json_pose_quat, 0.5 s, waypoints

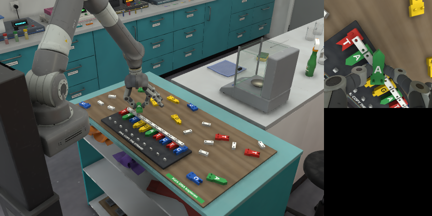R 568 62 100, 3 -3 -100, 70 -71 5, 20, tips 0 -22 176, 30 111 168, 0 21 178, -30 111 168. Base. Camera -447 -903 945, 66 53 -53, 63 -78 0
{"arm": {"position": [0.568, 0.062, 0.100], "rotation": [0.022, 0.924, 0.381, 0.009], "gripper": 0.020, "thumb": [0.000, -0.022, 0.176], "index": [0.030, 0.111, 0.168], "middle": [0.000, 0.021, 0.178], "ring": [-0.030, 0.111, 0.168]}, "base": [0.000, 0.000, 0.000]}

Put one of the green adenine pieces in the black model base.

{"arm": {"position": [0.499, 0.141, 0.090], "rotation": [0.026, 1.000, -0.016, -0.004], "gripper": 0.006, "thumb": [0.000, -0.020, 0.175], "middle": [0.000, 0.016, 0.176]}}
